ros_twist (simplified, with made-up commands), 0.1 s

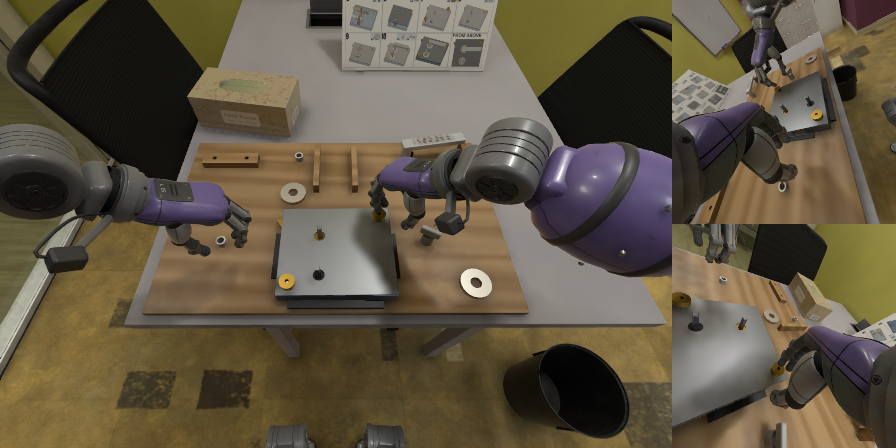R 460 -98 818, 1 0 -100, 73 69 0, 39, tips 15 20 124, 24 73 126, 6 74 125, -10 40 66. L 387 178 843, 0 0 -100, -43 90 0, 35, tips 15 -22 124, 23 -72 125, 6 -72 125, -10 -40 66. Base. Head 0 58. Camera 171 1 1245, 53 0 -85, 0 -100 0

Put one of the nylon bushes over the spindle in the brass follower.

right_twist: {linear: {x: -0.140, y: -0.193, z: 0.004}, angular: {x: 0.03, y: 0.03, z: 0.38}}
right_gripper: {position: 0.063}
right_thumb: {thumb_x: 0.000, thumb_y: -0.046, thumb_z: 0.000}
right_index: {index_x: 0.000, index_y: 0.052, index_z: 0.000}
right_middle: {middle_x: 0.000, middle_y: 0.047, middle_z: 0.000}
right_ring: {ring_x: 0.000, ring_y: 0.000, ring_z: 0.000}
left_twist: {linear: {x: 0.219, y: -0.078, z: -0.025}, angular: {x: 0.00, y: -0.02, z: 0.92}}
left_gripper: {position: 0.036}
left_thumb: {thumb_x: 0.000, thumb_y: 0.000, thumb_z: 0.000}
left_index: {index_x: 0.000, index_y: 0.000, index_z: 0.000}
left_middle: {middle_x: 0.000, middle_y: 0.000, middle_z: 0.000}
left_ring: {ring_x: 0.000, ring_y: 0.000, ring_z: 0.000}
cmd_vel: {linear: {x: 0.000, y: 0.000}, angular: {z: 0.00}}
head: {pan: 0.00, tilt: 0.00}
